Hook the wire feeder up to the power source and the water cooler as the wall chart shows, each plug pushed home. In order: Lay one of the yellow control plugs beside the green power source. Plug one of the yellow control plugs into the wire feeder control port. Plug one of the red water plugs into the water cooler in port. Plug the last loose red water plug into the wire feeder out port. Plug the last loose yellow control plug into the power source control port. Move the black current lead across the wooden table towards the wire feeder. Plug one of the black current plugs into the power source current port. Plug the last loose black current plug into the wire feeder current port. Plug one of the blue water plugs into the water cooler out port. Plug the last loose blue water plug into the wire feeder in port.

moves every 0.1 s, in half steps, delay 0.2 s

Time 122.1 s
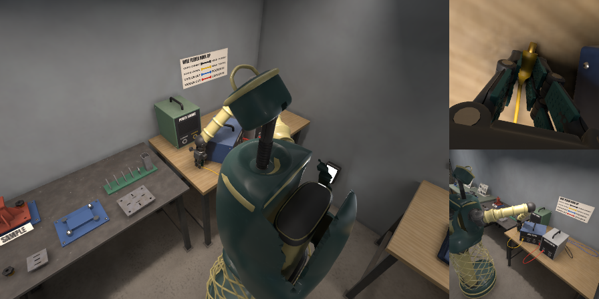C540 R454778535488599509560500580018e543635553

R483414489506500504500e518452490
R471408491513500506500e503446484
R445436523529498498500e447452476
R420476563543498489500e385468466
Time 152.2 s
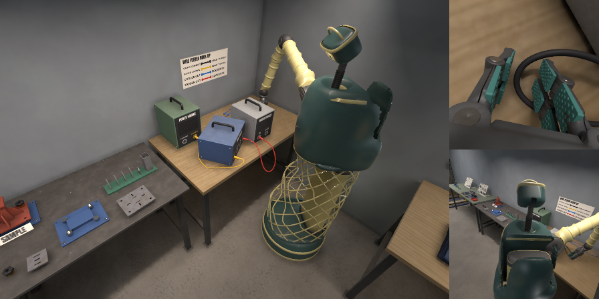C540 R590774695498582443400500503037e617608695

R499504504500500500463
R499504504
hold
hold
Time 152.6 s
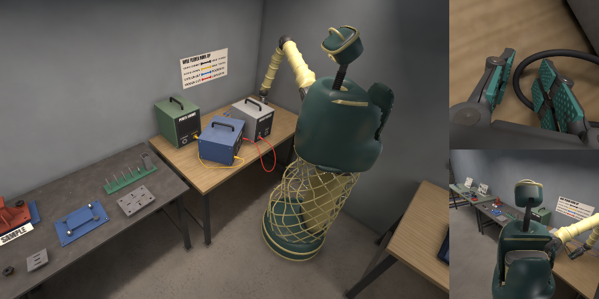C540 R589774695498582443400500503029e617611697

hold
hold
hold
hold
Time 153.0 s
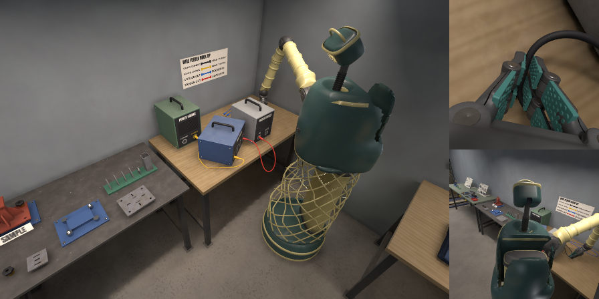C540 R589774695498582443400500503009e617612697

R499504503
hold
R500502500
hold
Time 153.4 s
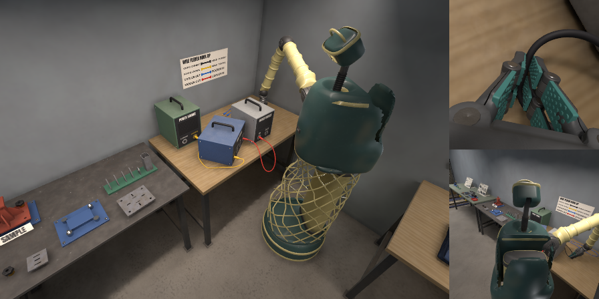C540 R589775696499582443400500503009e617613698

hold
R495482504503500501500
R489460510507500502500
R484436514513498500500
R478418516515500499500
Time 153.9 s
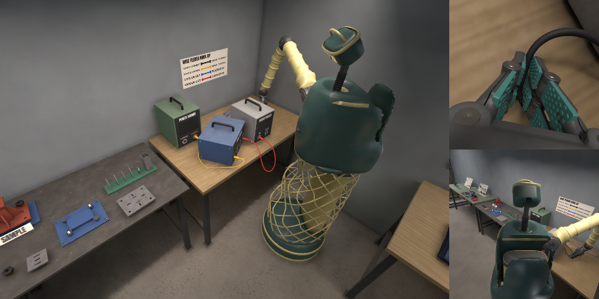C540 R588772697498583444400500503009e617612697

R467398516516500499500
R463388515519500500500e477418440
R456384513521500499500
R449384507520500502500
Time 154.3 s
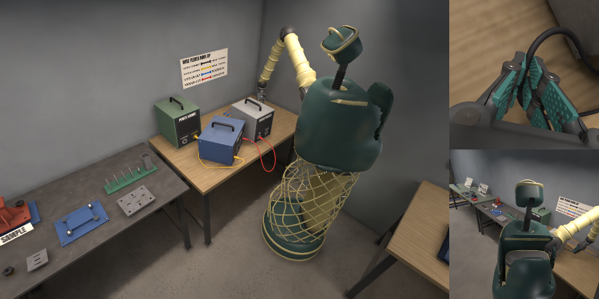C540 R583754703498589454400500503009e614594687

R444386502520502502500
R439390500520502504500e480456448
R430396499521502505500e477464451
R423402497521504505500e478472455
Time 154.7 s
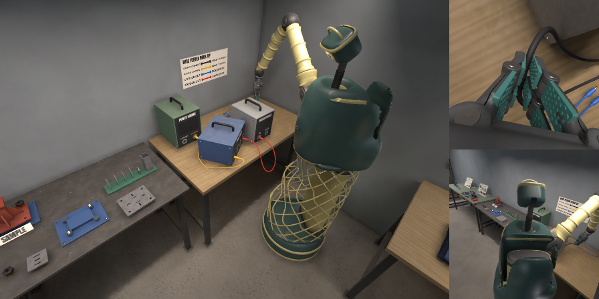C540 R572729706497595469400498504008e611571667

R423406497521504505500e476478455
R424408494518504504500e474480454
R424410494516506503500e470482449
R425414496513506502500e468484443
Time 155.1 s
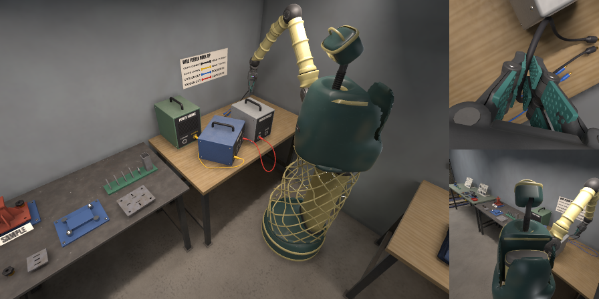C540 R555706704493599486400494506008e606558647

R427418496511506501500e467484435
R428418493509506501500e467480423
R432410481509506501500
R440396461511506501500
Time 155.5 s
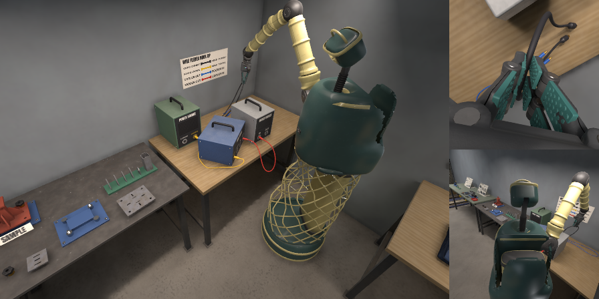C540 R538686700492600497401492510008e599552630

R453388451511506501500e493478412
R463384447509506501500e500480420
R470382449504506501500e509482435
R477384457503508501500e517484444
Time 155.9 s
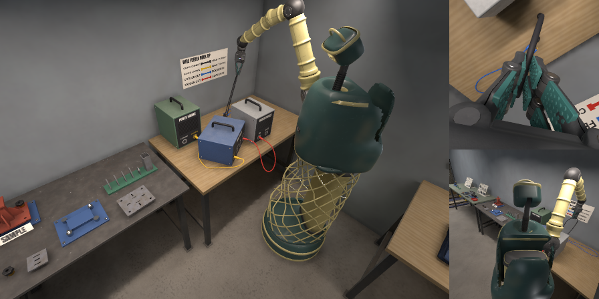C540 R527667695492600504401491514008e595546609

R483390470501508504500e502492427
R490398476499506504500e496496421
R490406470501506502500e496498432
R492414465501506502500e486504435
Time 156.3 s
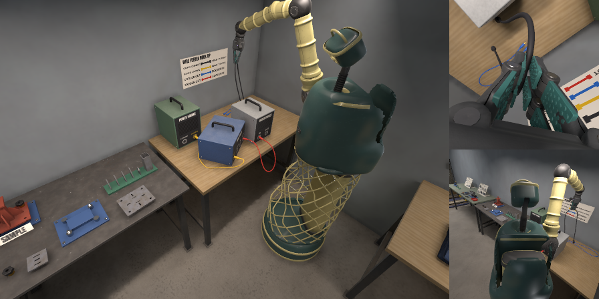C540 R521638684490599508403489519008e597543592

R496436470501504502500e487504451
R497458484e498500475
R499482498
R501496504
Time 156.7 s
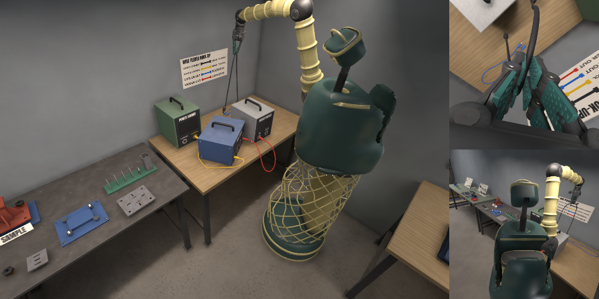C540 R519622677489599509403487523008e595543578

hold
hold
hold
hold
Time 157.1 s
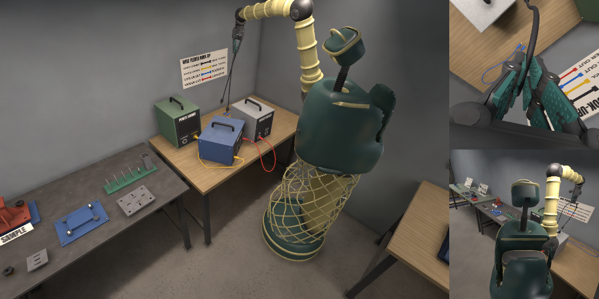C540 R519621677489599508403487523008e596543577

hold
R502496499
hold
hold
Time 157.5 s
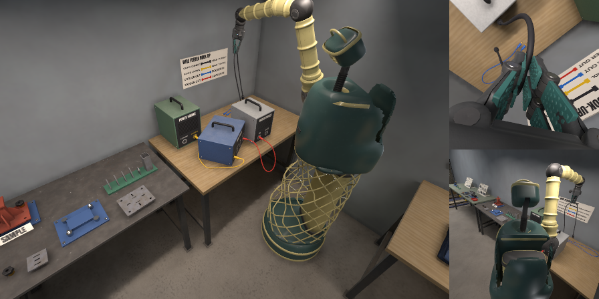C540 R519621678489599508403487523008e595543577

hold
hold
hold
hold
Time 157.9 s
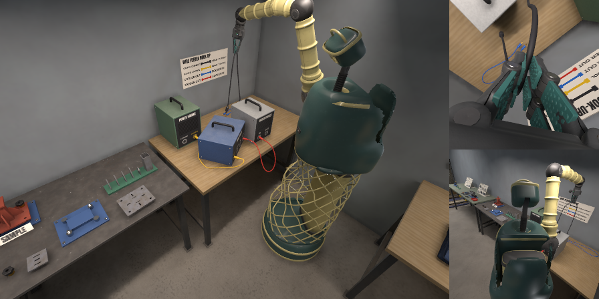C540 R519620677489599508403487523008e596543577

hold
hold
hold
hold
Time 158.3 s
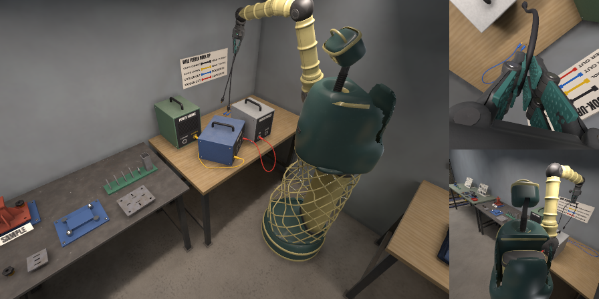C540 R519620677489599508403487523008e596543577

hold
hold
hold
hold
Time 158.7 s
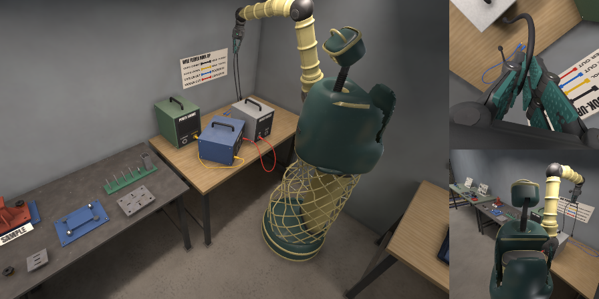C540 R519620677489599508403487523008e596543577

hold
hold
hold
hold
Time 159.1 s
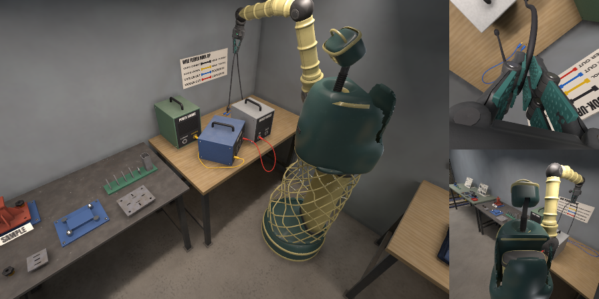C540 R519620677489599508403487523008e596543577

hold
hold
hold
hold
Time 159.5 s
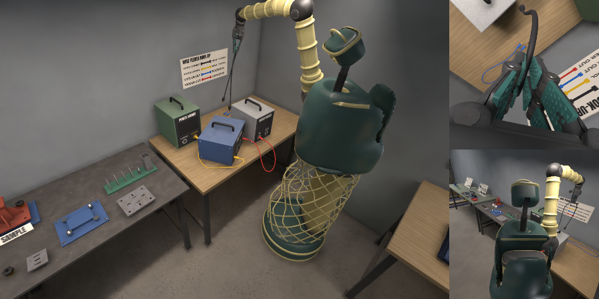C540 R519620677489599508403487523008e596543577

hold
hold
hold
hold
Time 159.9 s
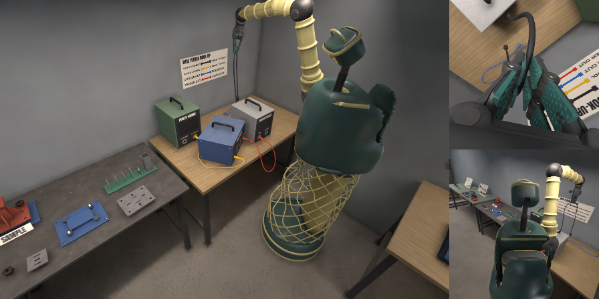C540 R519620677489599508403487523008e596543577

hold
hold
hold
hold
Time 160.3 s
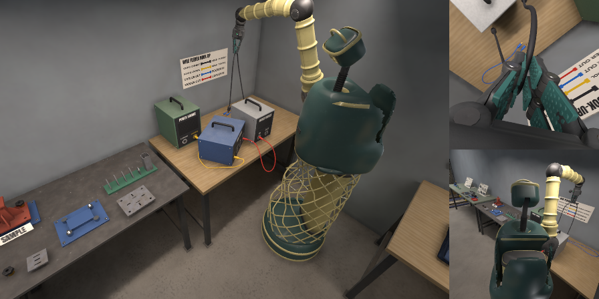C540 R519620677489599508403487523008e596543577

hold
hold
hold
hold
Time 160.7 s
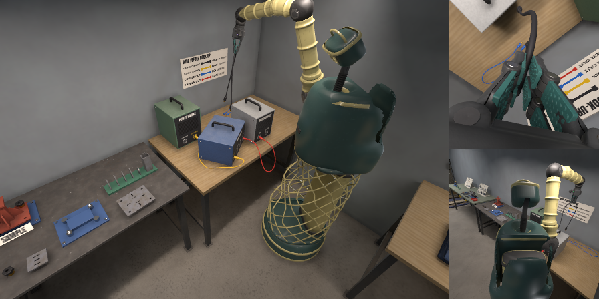C540 R519620677489599508403487523008e596543577

hold
hold
hold
hold
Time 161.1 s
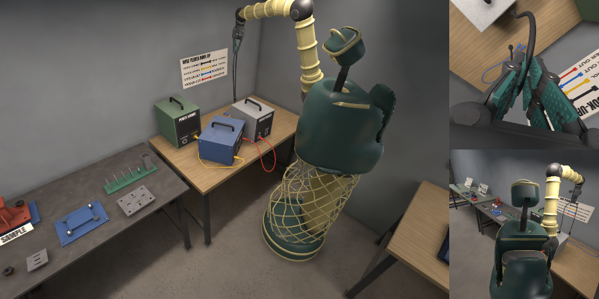C540 R519620677489599508403487523008e596543577

hold
hold
hold
hold
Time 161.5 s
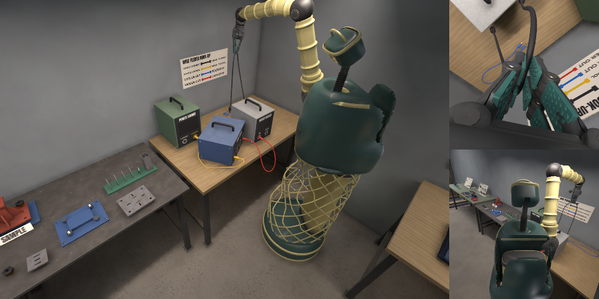C540 R519620677489599508403487523008e596543577

hold
hold
hold
hold
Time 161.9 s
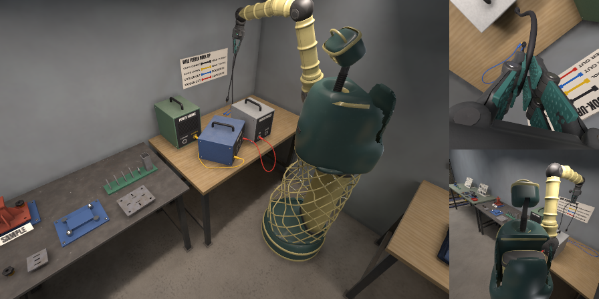C540 R519620677489599508403487523008e596543577

hold
hold
hold
hold
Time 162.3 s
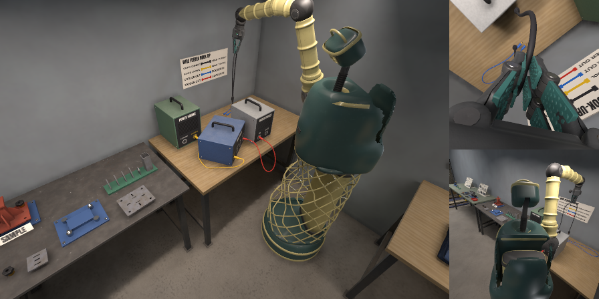C540 R519620677489599508403487523008e596543577

hold
hold
hold
hold
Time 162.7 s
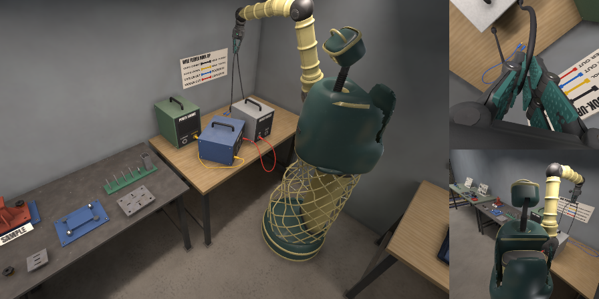C540 R519620677489599508403487523008e596543577

hold
hold
hold
hold
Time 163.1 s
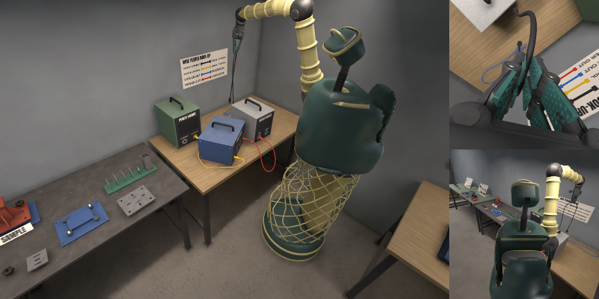C540 R519620677489599508403487523008e596543577

hold
hold
hold
hold
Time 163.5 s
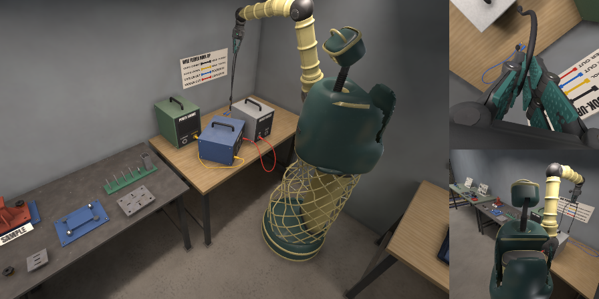C540 R519620677489599508403487523008e596543577

hold
hold
hold
hold
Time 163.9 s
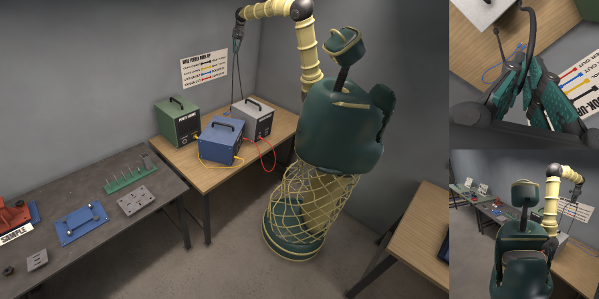C540 R519620677489599508403487523008e596543577

hold
hold
hold
hold
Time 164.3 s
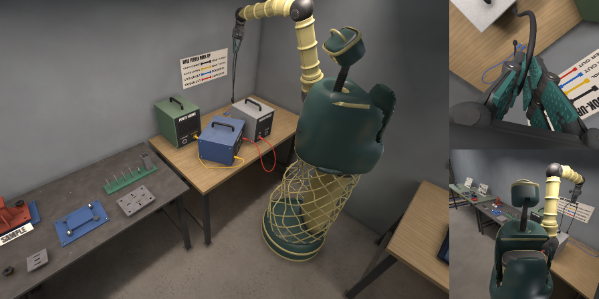C540 R519620677489599508403487523008e596543577

hold
hold
hold
hold
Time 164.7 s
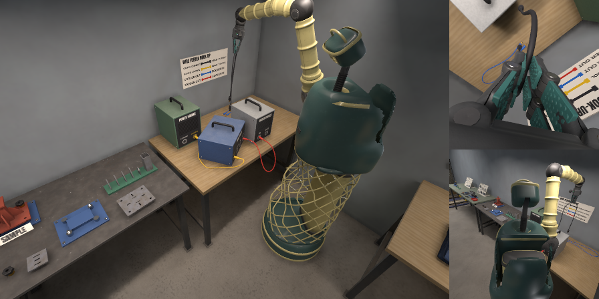C540 R519620677489599508403487523008e596543577

R498492494
R493486492501502502500
R490480489
R486474484501502504500
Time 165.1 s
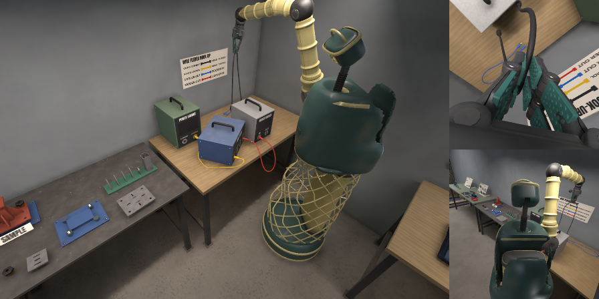C540 R519619677489599508404487523008e596543577

R482466479501502504500
R479460471499502504500
R474456460500504506500e501502472
R473456452500504506500e500504464
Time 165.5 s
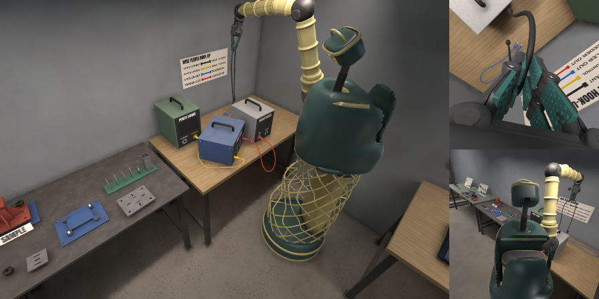C540 R516615674487599509404485524008e596543574

R472456442498506507500e503502461
R469454435498506507500e507502458
R467454423496506508500e509504452
R468454414496506508500e511506447
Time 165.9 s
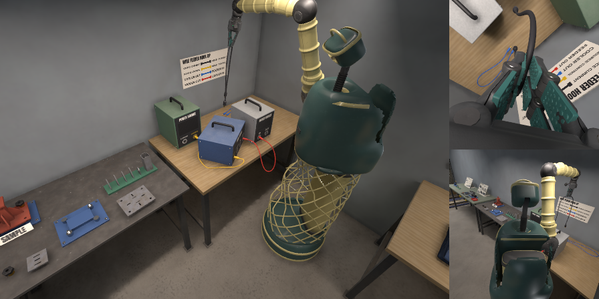C540 R509604662482598510406480528008e597543567

R467454404497508510500
R466458395495508510500e535496460
R467466391493508509500e553486482
R469474390493508509500e557482493
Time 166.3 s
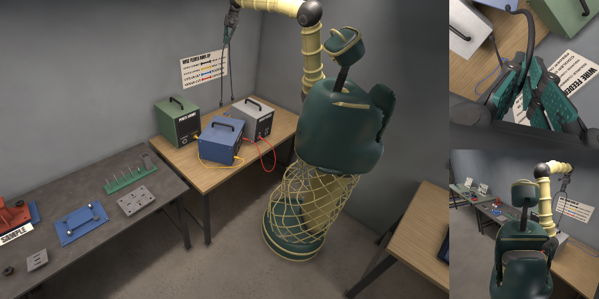C540 R502596645477597509409476533008e599544554

R466484389492510507500e550486498
R460490385490510508500e540488501
R453494383490510508500e528492501
R451500388490510508500e513496502
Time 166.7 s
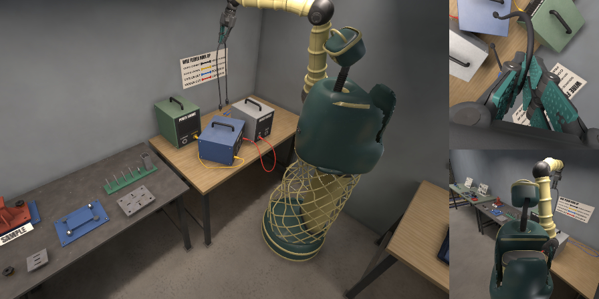C540 R493590617472596506414472542008e610542550

R445504394489510506500e499500503
R440506398489510506500e486502509
R431510403491510505500e472506505
R424514408491510505500e454512497
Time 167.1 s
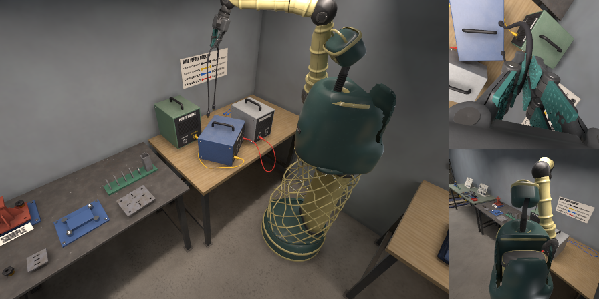C540 R482590593468595502419471551008e613541549

R418520414491512503500e446514508
R412526422491512503500
R410528436491510503500
R411530440492510503500e426528513
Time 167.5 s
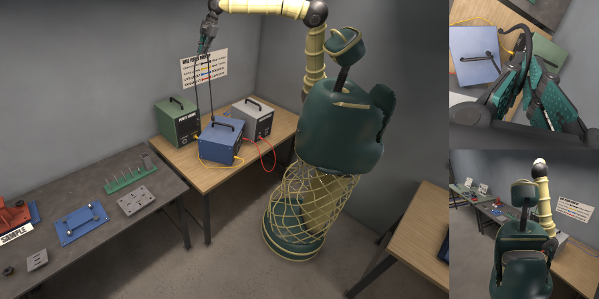C540 R464594573466594500424473560008e604544550

R416530446494510502500
R424528457494508502500
R433528464494506502500
R441528470494506502500
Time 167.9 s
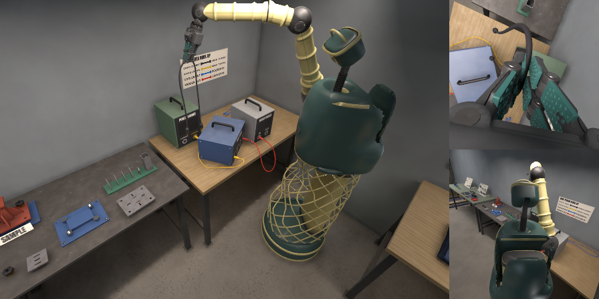C540 R446601560466594498429476566008e587551550

R449524475496506501500e450528509
R456522481498504501500e456522519
R466520486498504501500e463518517
R474516492e472516505
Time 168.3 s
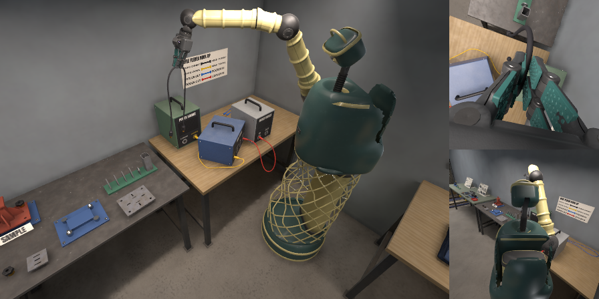C540 R433607553466594496432478570008e574558551

R483510493498502501500
R491506493
R497502497500500500500
hold
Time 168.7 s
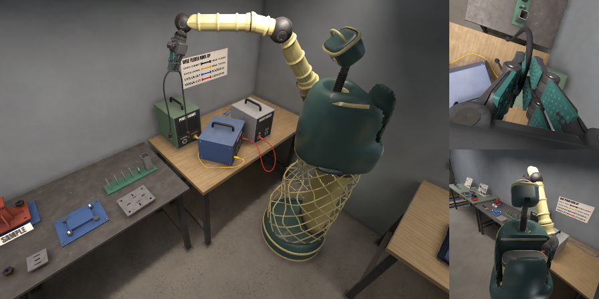C540 R427610551466594496434479572008e568562553

hold
hold
hold
hold
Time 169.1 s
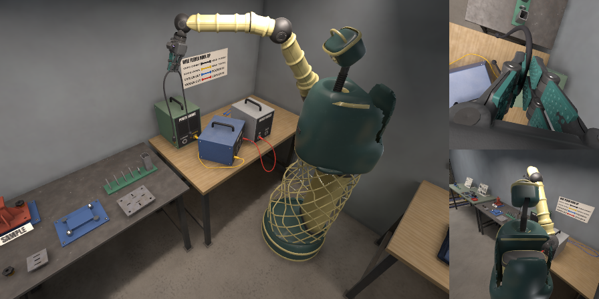C540 R427611551466594496434479572008e567563553

hold
hold
hold
hold
